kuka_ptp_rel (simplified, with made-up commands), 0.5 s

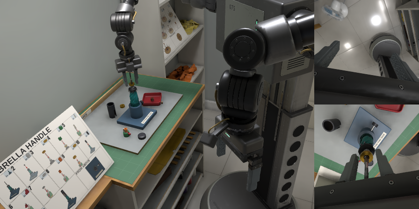R joints 105 46 -123 111 -66 2 -113, 476 -346 222, 0 0 -100, -100 8 0, 38. L joints -36 130 29 112 -65 24 140, 453 441 382, 0 0 -100, 0 -100 0, 110. Torso joints 841. Base. Camera 757 845 902, -26 -79 -56, -92 37 -10

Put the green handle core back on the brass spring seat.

R: PTP_REL {A1 6.83, A2 0.41, A3 0.46, A4 2.35, A5 -3.48, A6 5.28, A7 1.62}
L: PTP_REL {A1 0.05, A2 -0.06, A3 -0.03, A4 0.04, A5 -0.01, A6 -0.02, A7 -0.02}
